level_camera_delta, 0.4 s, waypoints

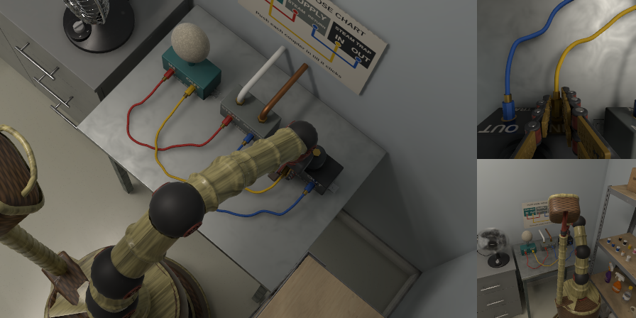R 212 1809 516, -3 100 -2, -79 -1 61, 17. Camera 2681, 4 96 29, 100 -5 0

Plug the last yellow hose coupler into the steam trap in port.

R512493513502500498483
